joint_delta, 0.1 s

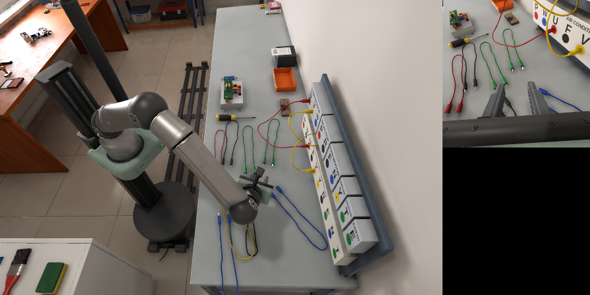R joints 1 52 -7 76 57 84 52, 628 117 968, -17 80 -57, 98 16 -6, 36. Torso joints 532. Base. Camera 809 -284 1710, -39 48 -79, 84 53 -10

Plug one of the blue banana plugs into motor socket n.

R519607507335459573482500 B500500500
